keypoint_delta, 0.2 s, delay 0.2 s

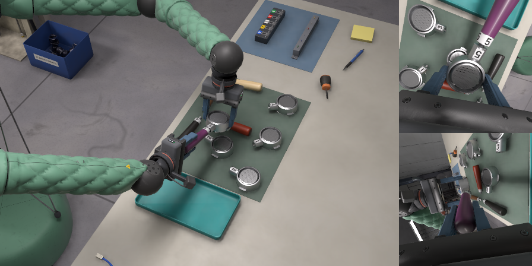R -60 1129 916, 51 34 79, -16 94 -30, 29. L 16 1166 1034, -12 98 -18, -93 -4 37, 69. Camera 1291, -3 77 64, 100 3 0

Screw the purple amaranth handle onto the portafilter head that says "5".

R502500499495489508499507498 L500499500509501495491500502
